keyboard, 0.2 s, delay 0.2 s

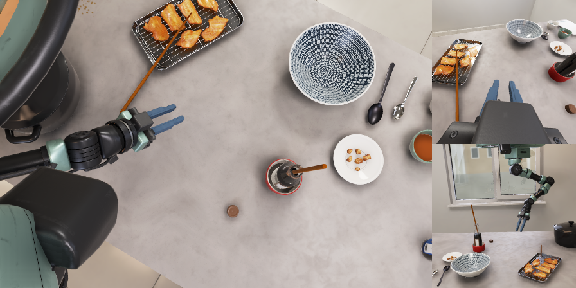R -100 875 216, 62 65 44, 58 1 -82, 22. Camera 1019, -1 99 17, 100 1 0

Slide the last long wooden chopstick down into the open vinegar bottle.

> a33 f26 w22 q5 l1
